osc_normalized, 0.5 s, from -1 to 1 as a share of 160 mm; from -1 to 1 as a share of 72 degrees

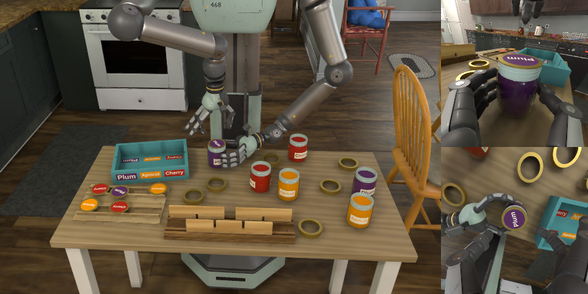R 289 -48 961, 1 1 -100, 46 -89 0, 76, tips 0 -48 145, 23 103 129, 0 46 146, -23 102 129. L 289 -37 846, 52 -85 -8, -85 -53 1, 65, tips 0 46 145, 23 -36 147, 0 -36 146, -23 -37 147. Base. Camera 1536 79 1703, -83 -8 -55, -8 100 -2

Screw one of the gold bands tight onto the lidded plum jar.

[0.000, -0.004, 0.027, 0.000, 0.000, 0.000, -0.51, 0.000, -0.084, 0.019, 0.000, -0.078, 0.060, 0.000, 0.076, 0.012, 0.000, -0.076, 0.053, 0.000, 0.000, 0.000, 0.000, 0.000, 0.000, 0.21, 0.000, 0.000, 0.000, 0.000, 0.000, 0.000, 0.000, 0.000, 0.000, 0.000, 0.000, 0.000, 0.000, 0.000, 0.000]
